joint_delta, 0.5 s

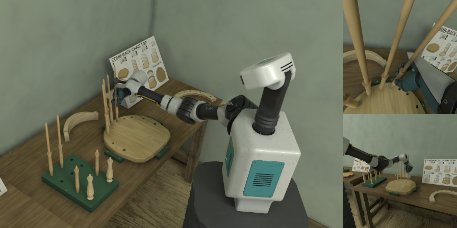R joints 35 45 51 25 -57 44, 514 -676 147, 20 16 -97, 47 -88 -4, 6, tips 15 35 124, 24 56 126, 6 56 125, -10 43 56, -22 42 51. Torso joints 348. Base. Camera 348 838 1244, -6 -80 -60, -99 -1 12

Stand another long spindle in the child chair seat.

R507485468489527494494t500514496i498493497m500492496r500499500l501499500 B500500500
